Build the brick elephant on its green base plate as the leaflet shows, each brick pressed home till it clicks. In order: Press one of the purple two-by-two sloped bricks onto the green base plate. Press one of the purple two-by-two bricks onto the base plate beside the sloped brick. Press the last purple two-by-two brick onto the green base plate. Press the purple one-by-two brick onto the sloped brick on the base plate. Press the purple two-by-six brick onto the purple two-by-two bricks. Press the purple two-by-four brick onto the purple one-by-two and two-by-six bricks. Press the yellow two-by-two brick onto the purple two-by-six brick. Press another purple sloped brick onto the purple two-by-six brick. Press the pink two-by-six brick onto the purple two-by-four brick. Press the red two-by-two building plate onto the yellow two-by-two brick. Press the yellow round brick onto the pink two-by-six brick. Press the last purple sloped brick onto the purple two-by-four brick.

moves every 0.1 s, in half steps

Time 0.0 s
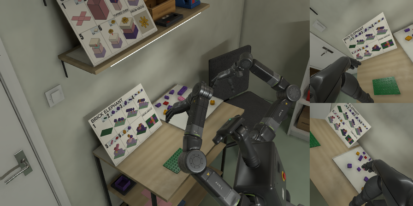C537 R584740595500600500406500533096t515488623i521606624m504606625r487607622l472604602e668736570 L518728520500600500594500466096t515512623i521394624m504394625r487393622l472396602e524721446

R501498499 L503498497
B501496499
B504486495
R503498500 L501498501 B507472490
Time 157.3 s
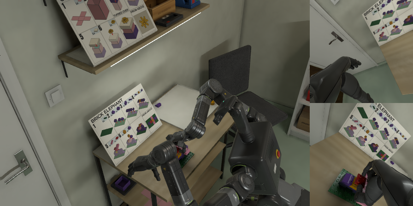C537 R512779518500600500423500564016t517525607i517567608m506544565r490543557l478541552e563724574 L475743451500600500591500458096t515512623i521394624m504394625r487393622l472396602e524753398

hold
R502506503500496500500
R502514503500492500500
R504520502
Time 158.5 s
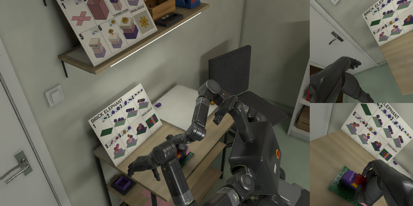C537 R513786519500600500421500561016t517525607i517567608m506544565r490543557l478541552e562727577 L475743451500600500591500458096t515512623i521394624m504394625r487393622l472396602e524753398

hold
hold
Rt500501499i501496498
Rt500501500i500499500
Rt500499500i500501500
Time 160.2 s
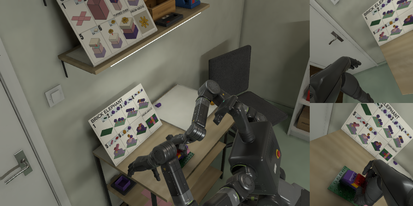C537 R513785519500600500421500561023t516520607i516573608m506543574r490540565l479539559e562727577 L475743451500600500591500458096t515512623i521394624m504394625r487393622l472396602e525753398

R503480501
R506468499
R522472485
R538488474
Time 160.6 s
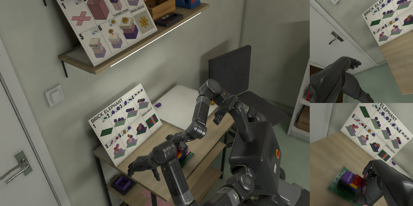C537 R514781518500600500421500561023t516520607i516573608m506543574r490540566l478539559e563726576 L475743451500600500591500458096t515512623i521394624m504394625r487393622l472396602e525753398

R535506476
R517518490
R504522500
R503524501
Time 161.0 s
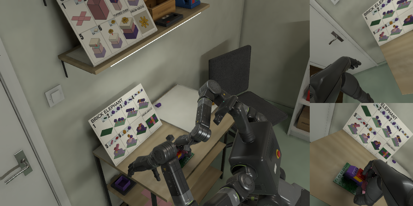C537 R518784515500600500421500561023t516520607i516573608m506543574r490540566l478539559e562726574 L475743451500600500591500458096t515512623i521394624m504394625r487393622l472396602e525753398

R503526501
R504530500
R503526501
R504520500
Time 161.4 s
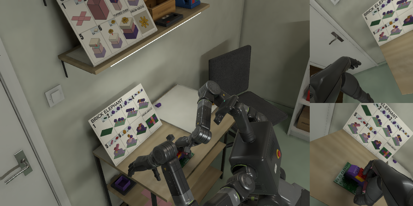C537 R518786515498600501421498561023t516520607i517573605m506543574r490540566l478539559e561727574 L475743451500600500591500458096t515512623i521394624m504394625r487393622l472396602e525753398

R503502501
R504480500i499501504e506492499
R503462501e512484500
R503446501
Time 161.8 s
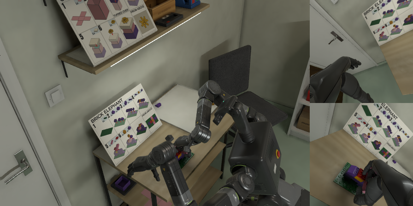C537 R517783514500600500421499561023t516520607i516574609m506543574r490540566l478539559e562725574 L474744451500600500591499459096t515512623i521394624m504394625r487393622l472396602e524753398

R505440502i500500499
R505442502
R503462501
hold
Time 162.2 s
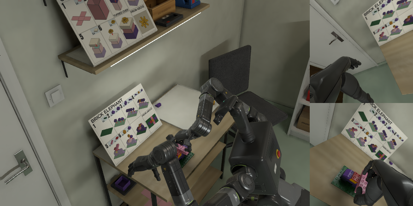C537 R518773514500600500421500561023t516520607i516574608m506543574r490540566l478539559e565722574 L475743451500600500591500458096t515512623i521394624m504394625r487393622l472396602e525753398

R503496501
hold
hold
Rt500500501i500501502
Rt501495508i499507510
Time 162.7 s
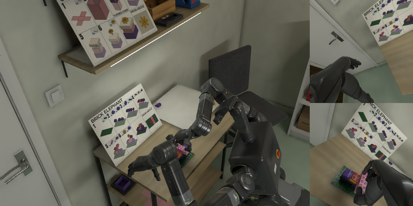C537 R518773514500600500421500561024t516520607i516574608m506543574r490540566l478539559e565722574 L475743451500600500591500458096t515512623i521394624m504394625r487393622l472396602e525753398

Rt503485516i498519516
Rt501474515i499525513
Rt498473508i500519506
Ri501510500
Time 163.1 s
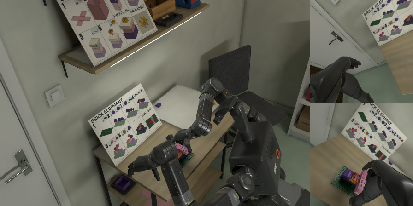C537 R518773514500600500421500561066t517492624i515602625m506543574r490540566l478539559e565722574 L475743451500600500591500458096t515512623i521394624m504394625r487393622l472396602e525753398

Rt498493499i501505499
Rt499498499
Rt499499500
hold
hold
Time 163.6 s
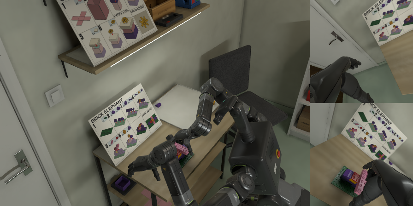C537 R518773514500600500421500561072t515488623i516605624m506543574r490540566l478539559e565722574 L475743451500600500591500458096t515512623i521394624m504394625r487393622l472396602e525753398

hold
R505488518500496500500t500511502i499495502
R508480539500490500500t500516502i499489502
R515480567500488500500t500515501i500489501
R522488591500486500500t500510500i500488500e535506595
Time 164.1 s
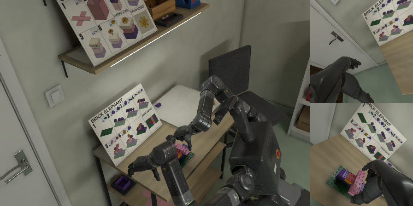C537 R519771521500600500418500557052t515502625i515595626m506543574r490540566l478539559e567722581 L475743451500600500591500458096t515512623i521394624m504394625r487393622l472396602e525753398

R527492613500484500500t500509499i500490499e550514617
R533494628500484500500t500512500i500489500e564524629
R540496636500484500500t500505500i500488500e575538632
R547498639500482500500t501510499i501489500m500500499l501500499e590548631
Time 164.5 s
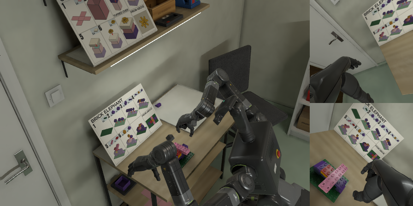C537 R526770544500600500412500548034t515513625i515581625m506543574r490540566l478539559e580726605 L475743451500600500591500458096t515512623i521394624m504394625r487393622l472396602e525753398

R553498638500482500500t500499500i500499500m500500501l501500500e602558624
R556498636500482500500t500502500i500499500e616562611
R560498634502480499500t500509499i501488498m500500499e625570599
R563498632502480499500t502524495i503474494m500500497r500500497l500500498e631574582
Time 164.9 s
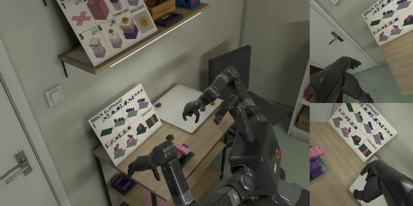C537 R535770567499600500408500538030t515515624i515577625m506543575r490540566l479539559e603738626 L475743451500600500591500458096t515512623i521394624m504394625r487393622l472396602e525753398

R568500632502480499500t500503500i500499500m500500499r500500501l499500500e639580566
R569498631500482500500t499492501i498512502m500500501l500500501
R571498630500482500500m500500502
R573498629500480500500
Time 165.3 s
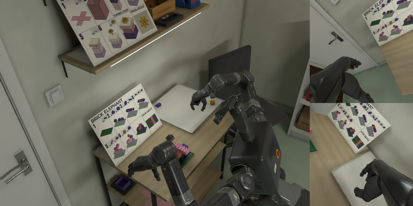C537 R550770594499600500403499524025t515520624i515575625m506543574r490540566l479539560e630754636 L475743451500600500591500458096t515512623i521394624m504394625r487393622l472396602e525753398

R575498625502480499500t500497500i500502500
R575498625502480499500
R574500623502482499500
R574506623502482499500
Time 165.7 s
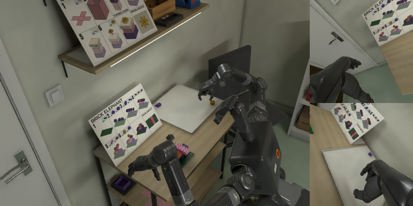C537 R565770618500600500401500511028t515517624i515577625m506543574r490540566l479539560e651766634 L475743451500600500591500458096t515512623i521394624m504394625r487393622l472396602e525753398

R572522615502482499500
R564542601500482500500
R547562575500484500500e553532479
R529570548502486499500e540528482
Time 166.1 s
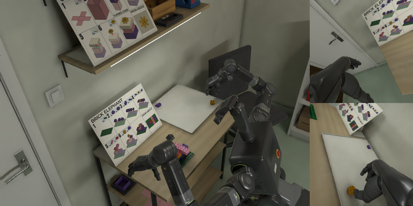C537 R577776636499600499400500501028t515517624i515577625m506543574r490540566l479539560e664774629 L475743451500600500591500458096t515512623i521394624m504394625r487393622l472396602e525753398

R516568523502486499500e529522486
R507554508502488499500e522514490
R503532501
hold
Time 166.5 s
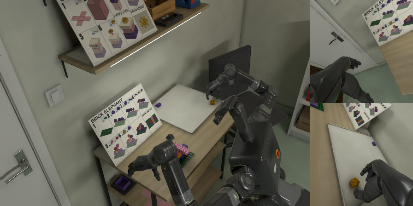C537 R580789641500600500400500492028t515517624i515577625m506543574r490540566l479539560e668777627 L475743451500600500591500458096t515512623i521394624m504394625r487393622l472396602e524753398

hold
R501498497
hold
R501506497t500505500i500495500
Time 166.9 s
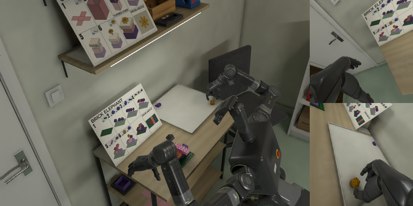C537 R580789641500600500400500492028t515517624i515577625m506543574r490540566l479539560e669777626 L475743451500600500591500458096t515512623i521394624m504394625r487393622l472396602e524753398

R501518497
R501528497t500505500i500495500
R501526497t500504500i500495500
R501518497t500503500i500495500
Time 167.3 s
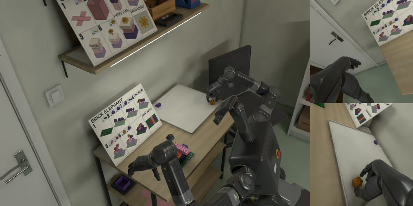C537 R579793640500600500400500492021t515522624i515572625m506543574r490540566l479539560e670778625 L475743451500600500591500458096t515512623i521394624m504394625r487393622l472396602e524753398

Rt500503500i500495500
Rt500503500i500495500
Rt500499500i500499500
Rt501509498i501490497m500500499r500500498l500500499
Rt502518495i503481494m500500497r500500497l500500497
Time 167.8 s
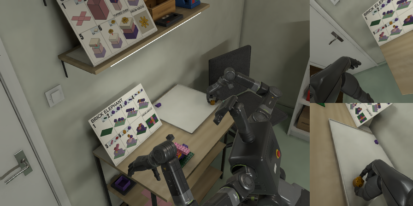C537 R579795640500600500400500492017t515524624i515567625m506543574r490540566l479539560e671778625 L475743451500600500591500458096t515512623i521394624m504394625r487393622l472396602e524753398

Rt503526492i504475491
Rt502525492i503477492m500500497r500500497l501500497
Rt502525492i503476491m500500497r500500497l501501497
Rm500500497
